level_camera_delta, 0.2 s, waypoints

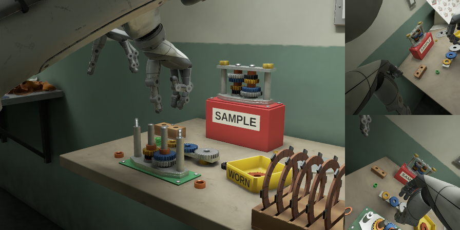R -13 166 824, -1 100 -1, 70 1 72, 43, tips 14 21 134, 26 80 135, 6 80 135, -11 43 71. L -166 114 1059, 0 100 0, -92 0 -39, 104, tips 9 10 133, 25 -112 135, 6 -113 135, -11 -113 131. Camera 303, 0 23 97, 100 1 0

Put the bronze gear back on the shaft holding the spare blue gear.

R506523542501500500501t500500500i500500500m500500500r500500500 L500500500500500500500
